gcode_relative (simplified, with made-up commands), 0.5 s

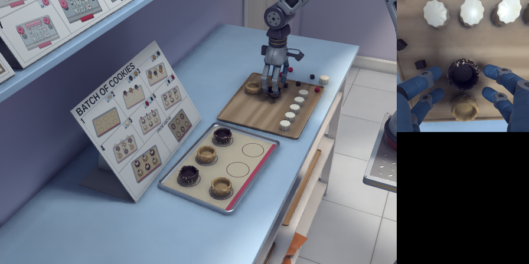R 757 -67 917, 1 0 -100, 1 100 0, 57, tips 18 -37 146, 18 36 146, -18 37 146, -18 -37 146. Camera 328 1240 1743, 39 -69 -60, -88 -46 -5

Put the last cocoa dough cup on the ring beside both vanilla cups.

G91 G1 X0.6 Y0.3 Z-21.0 A0.0 B0.0 C0.0 S36.4
M100 (thumb) 0.1 11.7 0.0
M100 (index) 0.0 -11.4 0.0
M100 (middle) 0.0 -12.5 0.0
M100 (ring) 0.0 11.4 0.0
